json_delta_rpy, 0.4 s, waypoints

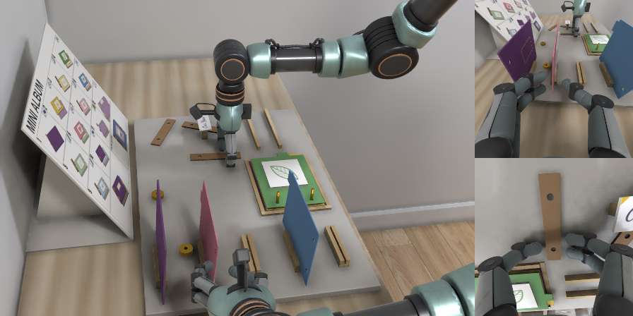R 477 -403 813, 0 0 -100, -7 -100 0, 32, tips 0 -25 129, 12 24 130, -12 24 130. L 562 20 906, 9 -91 -41, -99 -5 -9, 23, tips 0 21 146, 12 -20 146, -12 -20 147. Base. Camera 669 601 1554, -17 -79 -59, -98 18 3

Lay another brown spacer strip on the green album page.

{"right": {"position": {"x": -0.2, "y": 0.0, "z": -1.2}, "rotation": {"roll": 0.0, "pitch": 0.1, "yaw": 0.0}, "grip": 0.18, "thumb": {"thumb_x": 0.0, "thumb_y": 5.1, "thumb_z": -0.1}, "index": {"index_x": 0.0, "index_y": -3.0, "index_z": -0.1}, "middle": {"middle_x": 0.0, "middle_y": -4.9, "middle_z": -0.1}}, "left": {"position": {"x": 0.6, "y": -0.3, "z": -0.3}, "rotation": {"roll": 0.1, "pitch": 0.0, "yaw": 0.0}, "thumb": {"thumb_x": 0.0, "thumb_y": 0.2, "thumb_z": 0.1}, "index": {"index_x": 0.0, "index_y": -0.1, "index_z": -0.1}, "middle": {"middle_x": 0.0, "middle_y": -0.6, "middle_z": 0.0}}}
